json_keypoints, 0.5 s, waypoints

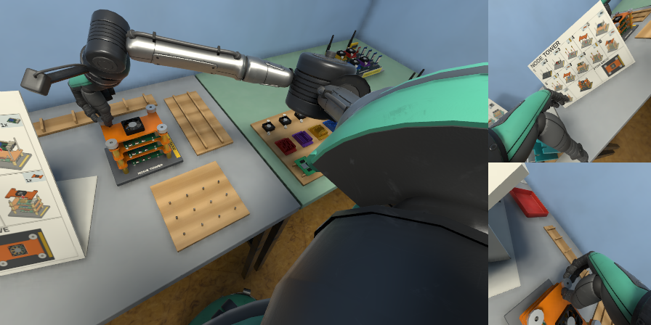R 580 -143 120, 2 0 -100, 99 16 2, 15, tips 14 32 124, 23 61 125, 6 62 125, -10 42 57, -22 42 51. L 383 372 213, 0 0 -100, -88 48 0, 96, tips 15 12 123, 21 -106 124, 4 -106 125, -13 -107 122, -28 -104 102. Base. Head -46 46. Camera 112 -57 482, 38 -50 -78, -71 -70 10
{"right": {"points": [577.8, -143.7, 240.1, 563.0, -146.0, 119.8, 597.4, -140.5, 120.5], "thumb": [14.2, 31.7, 124.1], "index": [23.2, 61.4, 125.0], "middle": [5.9, 61.6, 124.5], "ring": [-9.8, 41.5, 56.6], "little": [-22.0, 41.7, 51.4]}, "left": {"points": [383.7, 371.7, 333.1, 332.2, 399.4, 213.3, 434.3, 344.2, 212.9], "thumb": [15.1, 12.0, 123.1], "index": [21.1, -105.7, 124.2], "middle": [4.0, -106.2, 125.3], "ring": [-12.5, -106.9, 121.5], "little": [-28.1, -104.4, 102.2]}, "base": [0.0, 0.0, 0.000], "head": [-0.799, 0.804]}

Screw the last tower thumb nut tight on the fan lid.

{"right": {"points": [579.6, -144.4, 241.5, 566.3, -150.3, 121.3, 596.7, -137.5, 121.8], "thumb": [14.3, 31.6, 124.2], "middle": [5.6, 61.3, 124.8], "ring": [-9.9, 42.3, 55.9], "little": [-21.6, 41.2, 51.4]}, "left": {"points": [383.3, 372.0, 332.9, 332.3, 399.6, 212.9, 434.4, 344.5, 212.9]}, "base": [0.1, 0.1, 0.001]}
